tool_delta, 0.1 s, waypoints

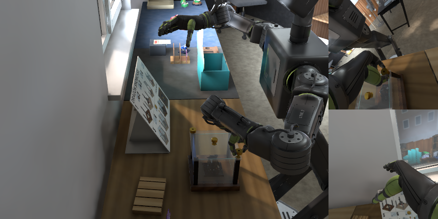R 28 477 1236, -50 48 -72, -86 -35 37, 96, tips 15 -12 123, 21 106 124, 4 106 125, -13 107 122, -28 104 102. L 242 769 918, 0 100 0, -93 0 -38, 11, tips 16 -28 124, 15 -64 125, 6 -45 63, -10 -43 56, -22 -42 50. Camera 1754, -1 54 84, 100 2 0

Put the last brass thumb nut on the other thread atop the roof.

R499500500500500500500 L498499504500500499489t501489497i502511497m500500500r500500500l501501501
